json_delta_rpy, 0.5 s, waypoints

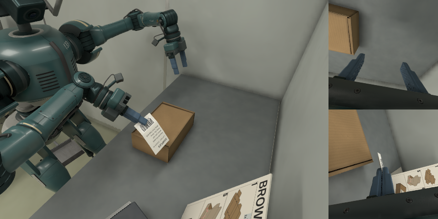R 471 -62 183, 82 17 -54, 57 -18 80, 0. L 484 318 201, 34 -5 -94, 16 99 0, 78. Base. Camera 687 -493 596, -26 75 -60, 94 34 3

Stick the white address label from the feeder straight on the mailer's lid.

{"right": {"position": {"x": -11.3, "y": 115.7, "z": -22.6}, "rotation": {"roll": -3.6, "pitch": -9.0, "yaw": 5.7}}, "left": {"position": {"x": 0.0, "y": 0.1, "z": -0.3}}}
